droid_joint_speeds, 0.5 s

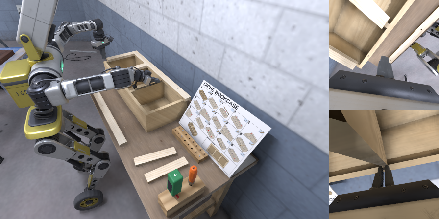R joints 95 7 -118 85 27 -57 -75, 614 30 156, 86 14 -50, -16 99 0, 6. L joints 95 75 -77 126 102 -104 -3, 329 297 252, 0 0 -100, -82 -58 0, 0. Torso joints 360. Base. Camera 267 -936 810, 29 69 -66, 93 -38 1

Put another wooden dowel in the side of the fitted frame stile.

[-0.01, -0.02, 0.00, -0.07, 0.02, 0.04, -0.03, 1.00, 0.00, 0.00, 0.00, 0.00, 0.00, 0.00, 0.00, 1.00, 0.000, 0.000, 0.000, 0.000]
